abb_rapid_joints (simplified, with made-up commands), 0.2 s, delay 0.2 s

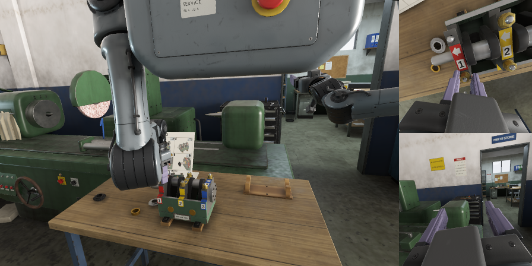R joints 20 54 -64 125 55 -19 23, 535 -207 1333, 97 16 19, 14 -98 10, 80. L joints -22 -11 24 117 -21 -92 -33, 273 327 973, 0 0 -100, -47 -88 0, 25. Torso joints 677. Base. Camera -401 -48 1370, 92 28 -28, 28 -96 -5
T_ROB_R: MoveAbsJ [19.8,54.1,-63.6,124.7,55.3,-18.7,22.8], v10, fine, tool0;
T_ROB_R: g_MoveTo 79.9;
T_ROB_L: MoveAbsJ [-22.1,-11.2,24.1,116.9,-21.2,-92.2,-33.4], v10, fine, tool0;
T_ROB_L: g_MoveTo 25.2;
Set_torso [677.0];
Set_base [0.0,0.0,0.0];

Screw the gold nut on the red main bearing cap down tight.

T_ROB_R: MoveAbsJ [19.8,54.1,-63.6,124.7,55.3,-18.6,22.7], v10, fine, tool0;
T_ROB_L: MoveAbsJ [-22.8,-9.9,22.1,117.2,-16.8,-92.6,-25.3], v40, fine, tool0;
T_ROB_L: g_MoveTo 31.2;
Set_base [0.0,-0.1,0.0];
